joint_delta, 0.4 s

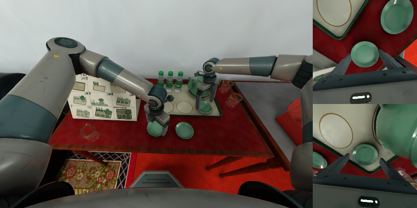R joints 97 43 -115 92 -81 84 16, 589 -332 42, -23 -13 -96, 51 -86 0, 120. L joints 96 13 -112 123 -97 70 66, 419 -1 35, 0 0 -100, -70 -71 0, 106. Torso joints 650. Base. Head 0 50. Camera 134 -1 590, 64 0 -77, 0 -100 0

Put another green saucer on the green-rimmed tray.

R550545527559498498516508 L535488540372600522364490 B500500500
